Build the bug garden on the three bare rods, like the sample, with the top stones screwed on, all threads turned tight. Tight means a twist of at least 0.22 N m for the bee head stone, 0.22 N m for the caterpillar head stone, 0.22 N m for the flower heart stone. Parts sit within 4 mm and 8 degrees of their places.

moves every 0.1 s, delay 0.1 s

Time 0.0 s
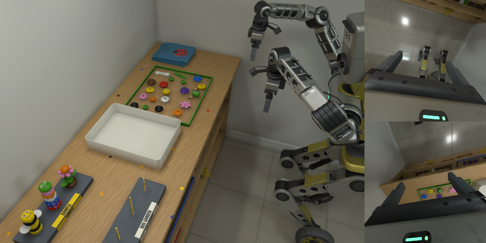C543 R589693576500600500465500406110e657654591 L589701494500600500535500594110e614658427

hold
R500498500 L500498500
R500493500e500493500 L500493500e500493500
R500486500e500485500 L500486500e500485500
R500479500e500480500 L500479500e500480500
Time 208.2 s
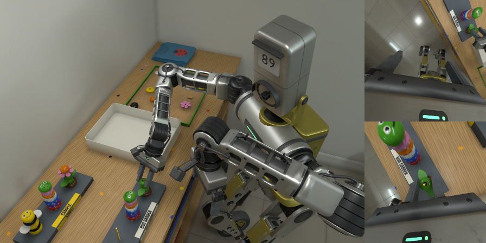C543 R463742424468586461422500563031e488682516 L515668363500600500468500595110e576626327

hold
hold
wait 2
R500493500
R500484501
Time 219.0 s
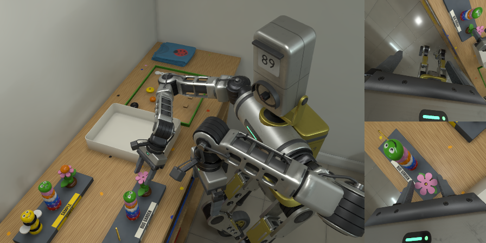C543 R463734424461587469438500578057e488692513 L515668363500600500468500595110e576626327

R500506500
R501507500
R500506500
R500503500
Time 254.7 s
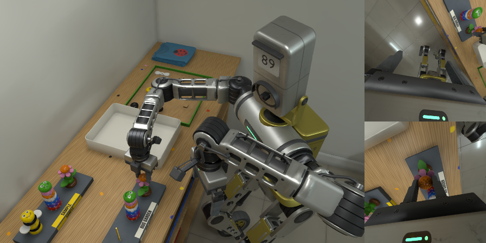C543 R464736425500600500588499453034e482685495 L515668363500600500468500595110e576626328

hold
hold
R500500500501508500492
R500500500501523500500
R500500500500537501500
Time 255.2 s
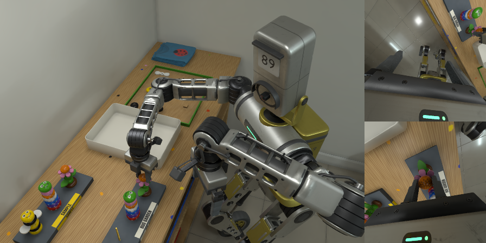C543 R464736425501600500584499445034e482685495 L515668363500600500468500595110e576626328

R500500500500546501500
R500500500500551500500
R500500500500552500500
R500500501500552500500
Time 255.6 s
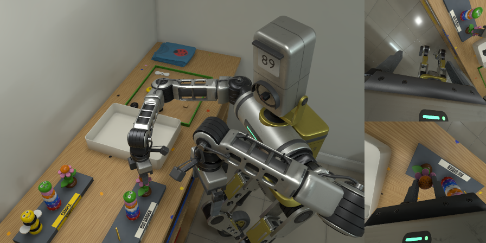C543 R465736425500600500528500404034e482686495 L515668363500600500468500595110e576626328

R500500501500553500500
R499500501501553500500
R499500501500552500500
R499500501500552500500
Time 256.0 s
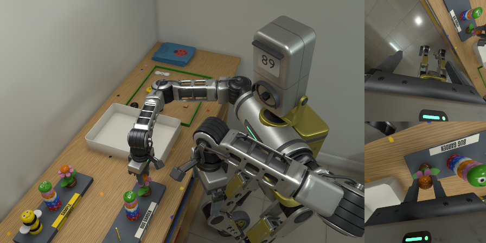C543 R465737425500600500452500412034e482687495 L515668363500600500468500595110e576626328

R500500502500553500500
R500500502500553500500
R500500502501553500500
R500500502501553499500
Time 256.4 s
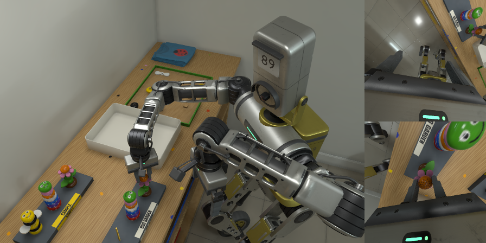C543 R464737425500600500404499473034e482689495 L515668363500600500468500595110e576626328

R500500502500552499500
R500500502500552499500
R501500502500553499500
R501500502501553499500
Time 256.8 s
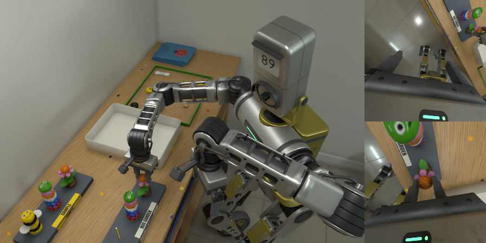C543 R464737425499600499413500549034e482690495 L515668363500600500468500595110e576626328

R501500502500552499500
R501500502500552499500e500500500
R501500502500553499500
R502499502500553499500
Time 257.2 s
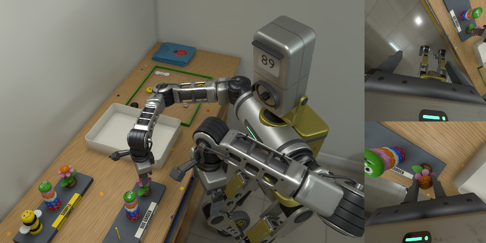C543 R464737425499600500474500597034e483691494 L515668363500600500468500595110e576626328

R502499501500552499500
R502499501500552499500
R502499501500552499500
R502499501500552500500
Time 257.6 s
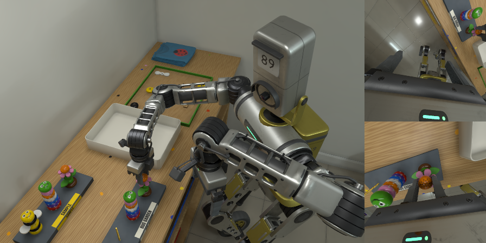C543 R464737425500600500550500586034e483693494 L515668363500600500468500595110e576626328

R502499501500553500500
R501499500500549500500
R501499500499542500500
R501499500499530500500
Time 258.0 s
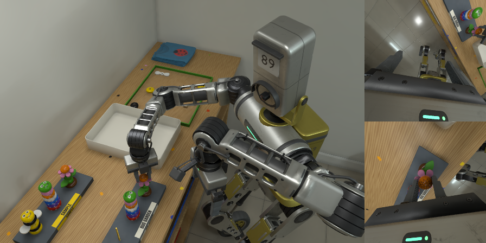C543 R464737425500600500596500529034e483695493 L515668363500600500468500595110e576626328

R501499500500514500500
hold
hold
R501499500500500500510
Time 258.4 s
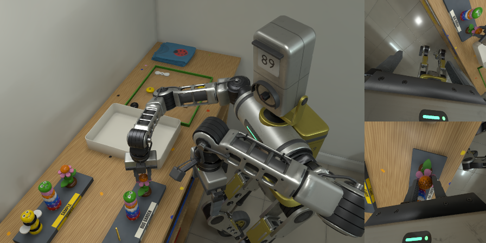C543 R464737425500600500600500509034e483696493 L515668363500600500468500595110e576626328

R501499500500500500509
hold
hold
R499500500500498500500
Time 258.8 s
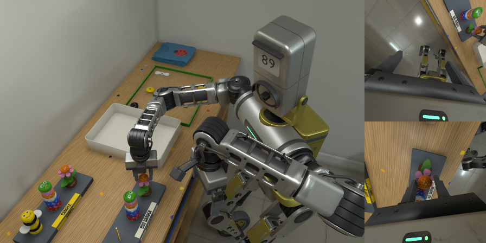C543 R465736425500600500600500509043e483696493 L515668363500600500468500595110e576626328

R500501500500492500500
R500501500500484500500
R500500500500475500500
R500500500500467500500
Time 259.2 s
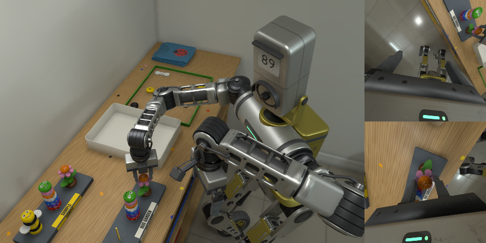C543 R464737425500600500596500526043e483695494 L515668363500600500468500595110e576626328

R500501500500458500500
R500500500500452500500
R500500500500450500500
R500500500500449500500
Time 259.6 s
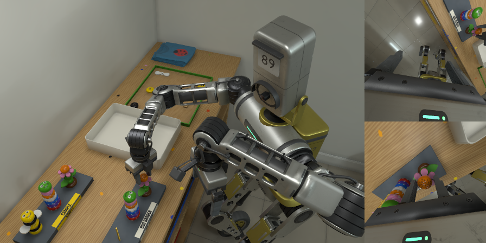C543 R464737425500600500561500580043e483694494 L515668363500600500468500595110e576626328

R500500500500449500500
R500500500500449500500
R500500501500449500500
R500499501500449500500
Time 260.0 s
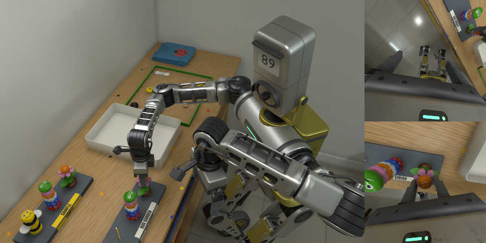C543 R464737425500600500488500599043e483692494 L515668363500600500468500595110e576626328

R500500500500449500500
R500500500500449500500
R499500500500449500500
R500500500500449500500
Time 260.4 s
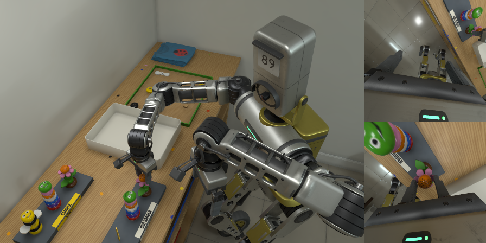C543 R464737425500600500422500563043e482690495 L515668363500600500468500595110e576626328

R500500500500449500500
R500500500500449500500
R500500500500449500500
R500500500500449500500
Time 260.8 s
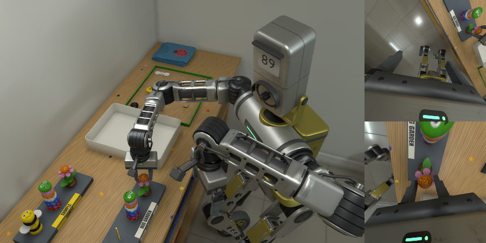C543 R464737425500600500400500491043e482688495 L515668363500600500468500595110e576626328

R500500500500449499500
R500500500500449499500
R500500499500449500500
R500500500500449500500
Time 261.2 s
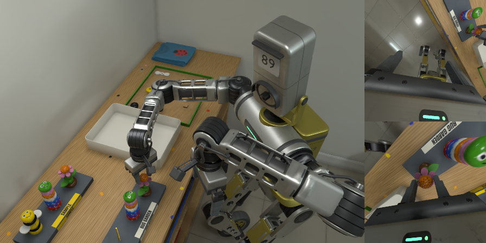C543 R464737425500600500435500424043e482687495 L515668363500600500468500595110e576626328

R500500500500449500500
R500500500500449500500
R500500500500449500500
R500500500500449500500
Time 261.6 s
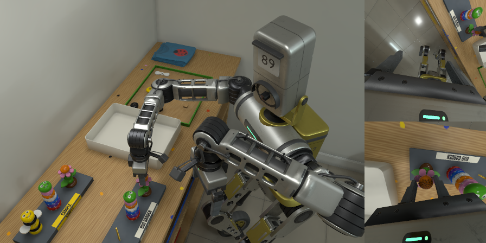C543 R464737425500600500507500400043e482686495 L515668363500600500468500595110e576626328

R500500500500449500500
R500500500500450500500
R500500500500455500500
R500500500500464500500
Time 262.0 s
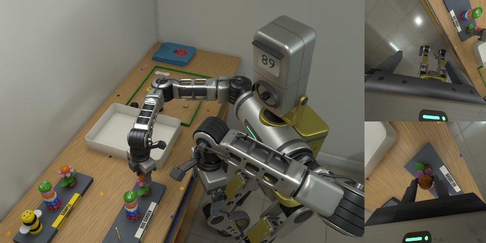C543 R464737425500600500573500432043e482685495 L515668363500600500468500595110e576626328

R500500500500479500500
hold
hold
R500500500500500500478
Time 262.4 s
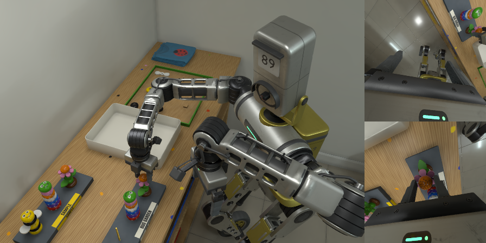C543 R464737425500600500589500454043e482685495 L515668363500600500468500595110e576626328

hold
hold
hold
R500500500500503500500
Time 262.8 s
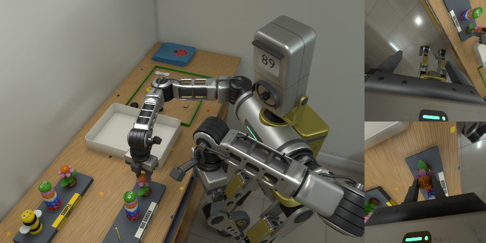C543 R465737425500600500589500454033e482685495 L515668363500600500468500595110e576626328

R500500500500517500500
R500500500500532500500
R499500500500544500500
R499500500500551500500
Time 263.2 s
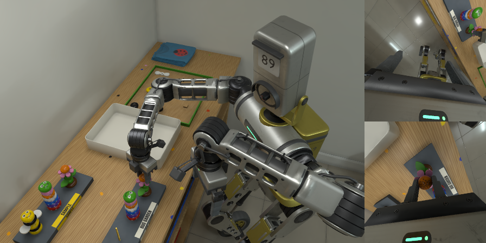C543 R465737425500600500569500427033e482685495 L515668363500600500468500595110e576626328

R499500501500554500500
R499500501500555500500
R499500501500555500500
R499500501500555500500
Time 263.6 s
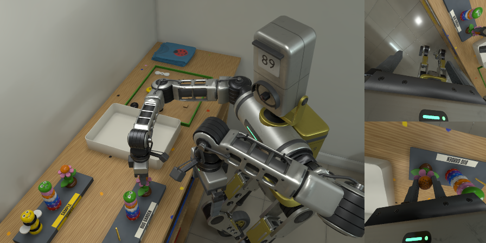C543 R465737425500600500494500400033e482686495 L515668363500600500468500595110e576626328

R499499502500555500500
R499499502500555500500
R500499502500555500500
R500499502500555500500
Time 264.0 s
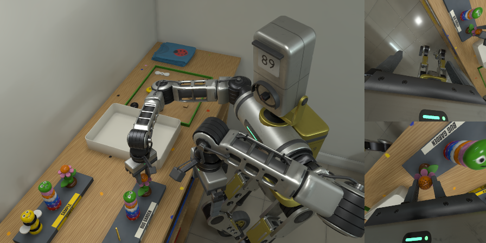C543 R464737425500600500423500436033e482688495 L515668363500600500468500595110e576626327

R500499502500555500500
R500499503500555500500
R501499503501555500500
R501499502501554499500
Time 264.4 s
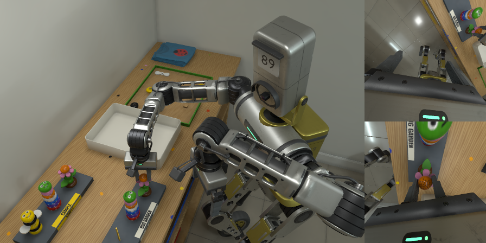C543 R464737425500600499401500513033e482689495 L515668363500600500468500595110e576626328

R501499502501544499500
R501499500500532500500
R500499499500519501500e500497502
hold
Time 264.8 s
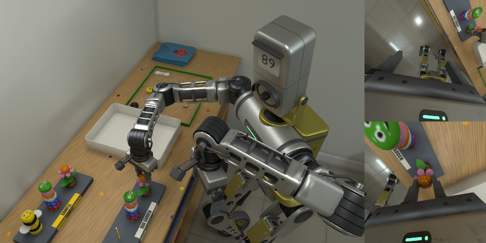C543 R465737425500600500423500564033e482691495 L515668363500600500468500595110e576626328

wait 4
R500499500500501500500
hold
hold
R500498500500501500511
hold
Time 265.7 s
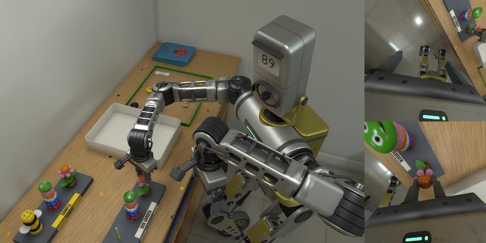C543 R465737425500600500425500566033e482690495 L515668363500600500468500595110e576626327

hold
hold
R500501500
hold
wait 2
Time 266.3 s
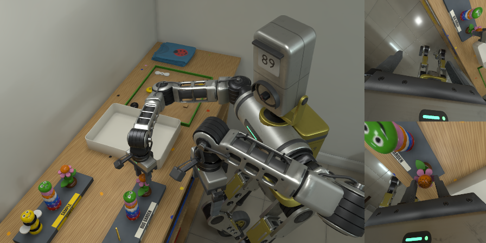C543 R464736425500600500426500567044e482689495 L515668363500600500468500595110e576626327

hold
hold
R500501500
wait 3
R500492500
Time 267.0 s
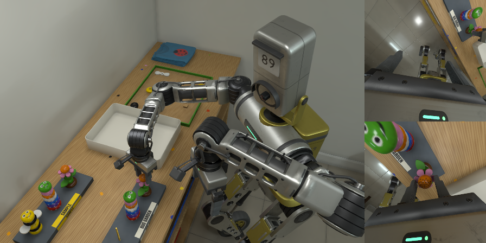C543 R464737425500600500426500567044e482690495 L515668363500600500468500595110e576626327

R500484502500500500511
R496478512499502501500
R491477526498504501500
R489485539497506502500
